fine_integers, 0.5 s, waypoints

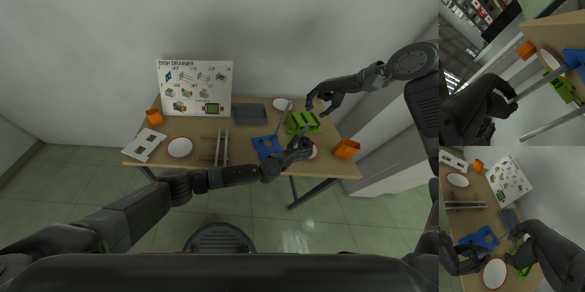R 479 -338 294, 0 0 -100, 82 58 0, 30, tips 15 25 124, 24 69 125, 7 70 125, -10 40 66, -21 39 60. L 458 -325 165, 95 -31 2, 31 95 1, 6, tips 14 -37 124, 22 -58 125, 6 -58 125, -10 -41 60, -21 -40 55. Base. Head 0 52. Camera 81 -3 628, 59 0 -81, 0 -100 0
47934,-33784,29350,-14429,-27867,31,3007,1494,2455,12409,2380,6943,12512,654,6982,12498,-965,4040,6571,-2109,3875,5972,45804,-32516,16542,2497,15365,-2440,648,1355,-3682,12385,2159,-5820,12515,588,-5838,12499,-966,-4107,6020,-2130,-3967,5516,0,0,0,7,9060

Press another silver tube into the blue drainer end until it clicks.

47954,-33850,29310,-14426,-27857,33,3027,1495,2492,12407,2361,6979,12572,652,6988,12495,-967,4046,6533,-2131,3921,5947,45838,-32387,16680,2519,15437,-2395,0,2187,-7961,9888,1965,-3647,11520,477,-3643,11300,-1058,-4284,5628,-2109,-4075,5224,-1,1,0,-6,9040
